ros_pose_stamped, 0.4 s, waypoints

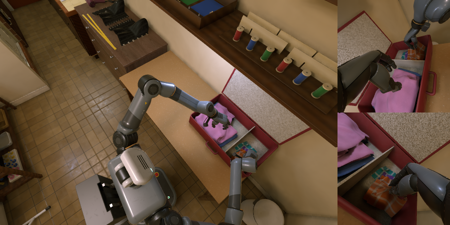R 704 -176 108, 3 1 -100, 98 20 3, 0, tips 15 38 125, 24 49 125, 6 49 125, -14 43 57. L 630 59 241, 6 -9 -99, -79 61 -10, 44, tips 17 -16 124, 26 -77 125, 6 -77 124, -13 -41 67. Base. Camera 132 -132 1218, 24 40 -88, 86 -51 0
right_pose: {position: {x: 0.7041, y: -0.1765, z: 0.1082}, orientation: {x: 0.630, y: 0.776, z: 0.012, w: 0.011}}
right_gripper: {position: 0.0000}
right_thumb: {thumb_x: 0.0150, thumb_y: 0.0376, thumb_z: 0.1248}
right_index: {index_x: 0.0237, index_y: 0.0494, index_z: 0.1246}
right_middle: {middle_x: 0.0056, middle_y: 0.0486, middle_z: 0.1249}
right_ring: {ring_x: -0.0136, ring_y: 0.0431, ring_z: 0.0565}
left_pose: {position: {x: 0.6297, y: 0.0591, z: 0.2409}, orientation: {x: -0.439, y: 0.897, z: -0.052, w: 0.009}}
left_gripper: {position: 0.0440}
left_thumb: {thumb_x: 0.0169, thumb_y: -0.0162, thumb_z: 0.1237}
left_index: {index_x: 0.0262, index_y: -0.0766, index_z: 0.1246}
left_middle: {middle_x: 0.0056, middle_y: -0.0768, middle_z: 0.1242}
left_ring: {ring_x: -0.0131, ring_y: -0.0405, ring_z: 0.0667}
base: {forward: 0.0000, left: 0.0000, turn_left: 0.000}

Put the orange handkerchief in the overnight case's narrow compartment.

right_pose: {position: {x: 0.7307, y: -0.1762, z: 0.0977}, orientation: {x: 0.621, y: 0.784, z: -0.006, w: -0.006}}
right_thumb: {thumb_x: 0.0187, thumb_y: 0.0595, thumb_z: 0.1169}
right_index: {index_x: 0.0226, index_y: 0.0392, index_z: 0.1202}
right_middle: {middle_x: 0.0056, middle_y: 0.0399, middle_z: 0.1205}
right_ring: {ring_x: -0.0136, ring_y: 0.0431, ring_z: 0.0566}
left_pose: {position: {x: 0.6296, y: 0.0591, z: 0.2409}, orientation: {x: -0.439, y: 0.897, z: -0.052, w: 0.009}}
left_gripper: {position: 0.0443}
left_thumb: {thumb_x: 0.0170, thumb_y: -0.0163, thumb_z: 0.1237}
left_index: {index_x: 0.0260, index_y: -0.0771, index_z: 0.1252}
left_ring: {ring_x: -0.0132, ring_y: -0.0405, ring_z: 0.0668}
